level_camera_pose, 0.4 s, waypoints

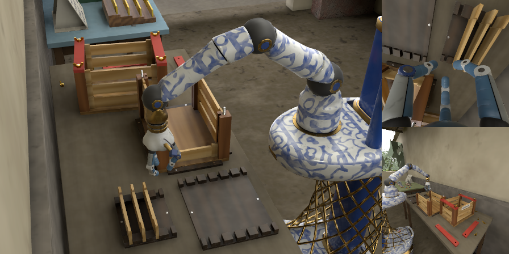R -92 1009 1164, 2 100 1, -100 2 -2, 36, tips 0 -26 147, 22 13 146, -22 13 147. Base. Camera 1953, 0 59 80, 100 0 0
R477752541502600501400502498036t500500500i500500500m500500500 B500500500

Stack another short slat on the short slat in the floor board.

R469764524500600500404500473036
